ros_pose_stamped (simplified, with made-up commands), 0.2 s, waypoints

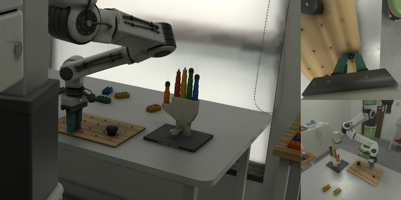R 740 114 23, 0 0 -100, -94 34 0, 27. Base. Camera -857 -366 651, 95 12 -29, 15 -99 6
pose: {position: {x: 0.7398, y: 0.1139, z: 0.0231}, orientation: {x: -0.573, y: 0.820, z: 0.000, w: 0.001}}
gripper: {position: 0.0268}
base: {forward: 0.0000, left: 0.0000, turn_left: 0.000}

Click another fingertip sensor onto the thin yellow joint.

pose: {position: {x: 0.7403, y: 0.1137, z: 0.0235}, orientation: {x: -0.573, y: 0.819, z: 0.000, w: 0.001}}
gripper: {position: 0.0000}
base: {forward: 0.0000, left: 0.0001, turn_left: 0.000}
